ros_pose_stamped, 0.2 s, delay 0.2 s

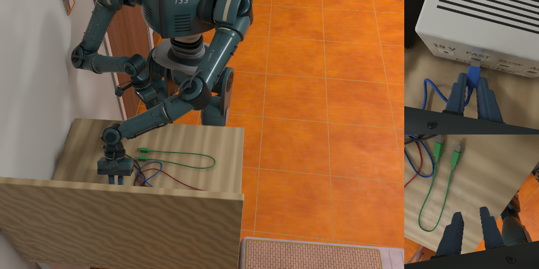R 298 5 945, 10 25 -96, -56 -79 -26, 25. L 603 22 864, 51 19 -84, 34 -94 -1, 16. Base. Camera 1220 656 2162, -57 -28 -77, -42 91 -2
right_pose: {position: {x: 0.2979, y: 0.0046, z: 0.9454}, orientation: {x: -0.945, y: 0.297, z: -0.009, w: 0.136}}
right_gripper: {position: 0.0248}
left_pose: {position: {x: 0.6031, y: 0.0219, z: 0.8639}, orientation: {x: -0.945, y: -0.162, z: -0.279, w: 0.055}}
left_gripper: {position: 0.0157}
base: {forward: 0.0000, left: 0.0000, turn_left: 0.000}

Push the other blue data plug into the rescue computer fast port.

right_pose: {position: {x: 0.2977, y: 0.0048, z: 0.9454}, orientation: {x: -0.945, y: 0.297, z: -0.009, w: 0.136}}
left_pose: {position: {x: 0.6113, y: 0.0250, z: 0.8644}, orientation: {x: -0.945, y: -0.162, z: -0.280, w: 0.054}}
left_gripper: {position: 0.0000}
